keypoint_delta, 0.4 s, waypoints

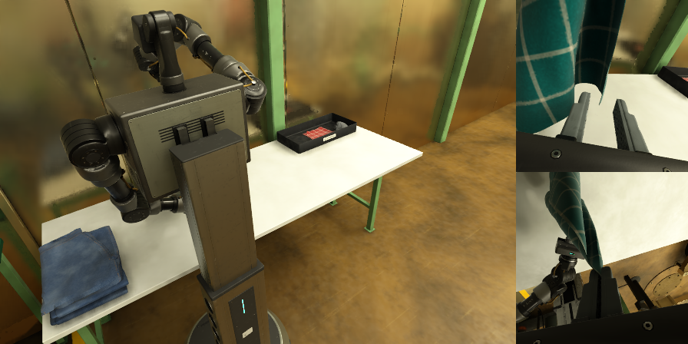R -386 473 1351, 40 90 -14, 76 -24 61, 2. L -324 805 1292, 2 18 98, 100 -9 -1, 30. Base. Camera 964, -4 54 84, 100 7 0

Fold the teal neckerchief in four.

R500500500503499502497501497 L500501512499502499499501500 B500500500
